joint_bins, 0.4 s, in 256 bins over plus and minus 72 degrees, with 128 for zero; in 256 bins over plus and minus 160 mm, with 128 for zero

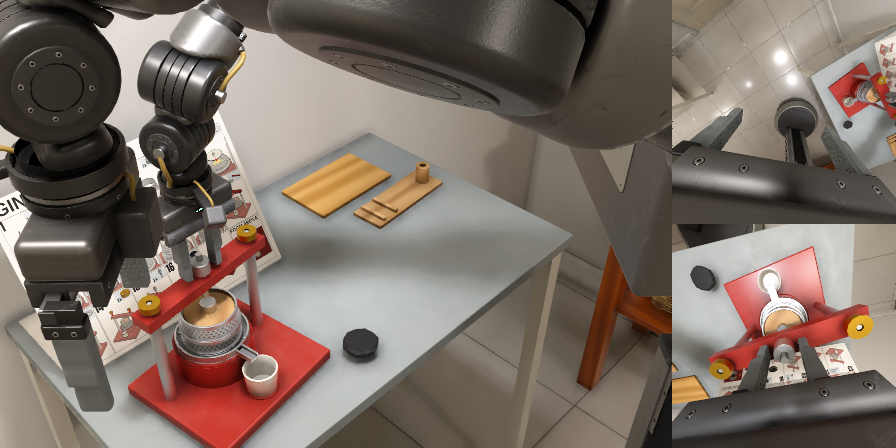R joints 95 7 -132 74 -51 15 -155, 590 -141 217, 0 0 -100, 69 73 0, 40. L joints 131 29 -127 95 -73 33 150, 547 284 518, 0 0 -100, 0 -100 0, 110. Torso joints 937. Base. Camera 375 672 909, 2 -79 -61, -100 -1 -2

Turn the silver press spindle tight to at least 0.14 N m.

128 128 128 128 128 128 128 42 128 128 128 128 128 128 128 255 128 128 128 128
